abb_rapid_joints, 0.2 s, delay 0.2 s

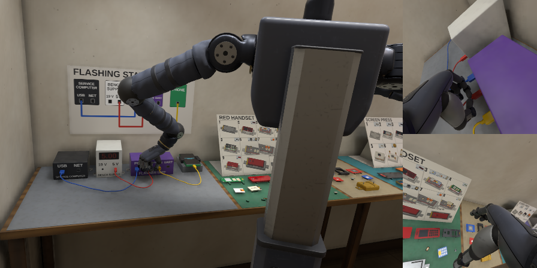R joints 71 44 -77 125 -137 89 -104, 491 -130 1116, 0 0 -100, 100 0 0, 96, tips 15 -12 123, 21 106 124, 4 106 125, -13 107 122, -28 104 102. L joints 3 66 -43 95 35 -87 151, 294 531 831, 3 1 -100, 48 -88 0, 0, tips 16 -37 106, 20 -52 108, 7 -44 69, -10 -40 61, -21 -40 55. Torso joints 852. Base. Camera -783 142 1341, 95 15 -27, 18 -98 8
T_ROB_R: MoveAbsJ [70.8,44.4,-76.6,125.2,-137.4,89.2,-103.6], vmax, fine, tool0;
T_ROB_R: g_MoveTo 96.0;
T_ROB_R: Set_thumb [14.9,-12.0,123.1];
T_ROB_R: Set_index [21.1,105.6,124.2];
T_ROB_R: Set_middle [4.0,106.3,125.3];
T_ROB_R: Set_ring [-12.5,106.7,121.6];
T_ROB_R: Set_little [-28.2,104.4,102.2];
T_ROB_L: MoveAbsJ [2.7,66.2,-43.3,94.7,35.0,-86.8,151.3], vmax, fine, tool0;
T_ROB_L: g_MoveTo 0.0;
T_ROB_L: Set_thumb [16.4,-36.9,106.2];
T_ROB_L: Set_index [19.9,-51.5,108.4];
T_ROB_L: Set_middle [6.7,-43.6,69.0];
T_ROB_L: Set_ring [-10.2,-40.5,61.5];
T_ROB_L: Set_little [-21.5,-40.1,55.5];
Set_torso [851.6];
Set_base [0.0,0.0,0.0];

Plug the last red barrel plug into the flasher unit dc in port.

T_ROB_R: MoveAbsJ [70.8,44.1,-76.7,124.7,-137.3,89.1,-103.8], vmax, fine, tool0;
T_ROB_L: MoveAbsJ [4.0,65.5,-43.1,93.2,34.8,-86.9,150.0], vmax, fine, tool0;
T_ROB_L: Set_thumb [18.3,-43.8,102.3];
T_ROB_L: Set_index [20.2,-44.5,103.4];
T_ROB_L: Set_middle [6.7,-43.6,68.0];
T_ROB_L: Set_ring [-10.2,-41.5,60.5];
T_ROB_L: Set_little [-21.5,-40.1,54.5];
Set_base [0.1,0.0,0.0];
